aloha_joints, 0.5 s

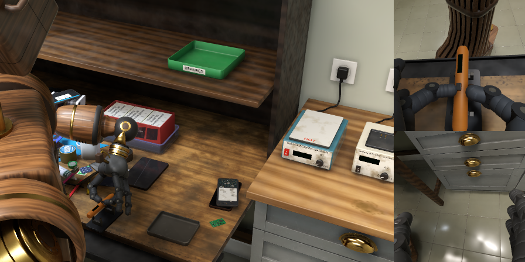R joints 30 28 67 71 -86 29, 658 -326 820, 31 68 -67, 82 -54 -17, 126, tips 0 -75 145, 23 74 147, 0 74 147, -23 74 147. L joints -19 62 110 103 -99 -34, 266 340 812, -46 -58 -67, -67 72 -18, 10, tips 0 17 129, 23 -78 145, 0 -10 131, -23 -78 145. Torso joints 693. Camera 138 -835 1746, 29 81 -51, 95 -33 1
[-0.328, 1.084, 1.922, 1.790, -1.723, -0.590, 0.08, 0.000, 0.017, 0.129, 0.023, -0.078, 0.145, 0.000, -0.010, 0.131, -0.023, -0.078, 0.145, 0.520, 0.497, 1.174, 1.245, -1.507, 0.511, 1.00, 0.000, -0.075, 0.145, 0.023, 0.074, 0.147, 0.000, 0.074, 0.147, -0.023, 0.074, 0.147, 0.693]

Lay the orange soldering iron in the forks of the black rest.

[-0.300, 0.973, 1.868, 1.687, -1.788, -0.621, 0.00, 0.000, 0.008, 0.124, 0.023, -0.078, 0.145, 0.000, 0.004, 0.123, -0.023, -0.078, 0.145, 0.520, 0.497, 1.172, 1.246, -1.506, 0.510, 1.00, 0.000, -0.075, 0.145, 0.023, 0.074, 0.147, 0.000, 0.074, 0.147, -0.023, 0.074, 0.147, 0.693]
